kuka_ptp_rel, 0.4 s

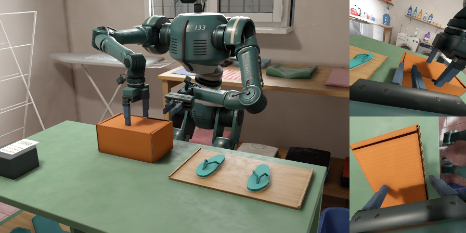R joints 94 12 -103 82 -87 78 154, 491 -3 119, 5 1 -100, -99 -9 -5, 109. L joints 49 28 -101 127 -39 -110 97, 414 90 137, 98 13 -12, 14 -99 7, 20. Torso joints 430. Base. Camera 1489 821 565, -79 -52 -33, -54 84 -3

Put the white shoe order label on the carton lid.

R: PTP_REL {A1 3.34, A2 6.19, A3 1.17, A4 5.60, A5 -1.69, A6 -3.43, A7 -4.24}
R: GRIP(66.5)
L: PTP_REL {A1 -0.07, A2 -0.06, A3 -0.09, A4 -0.09, A5 -0.12, A6 -0.03, A7 0.04}
SET_torso({t1 0.8})
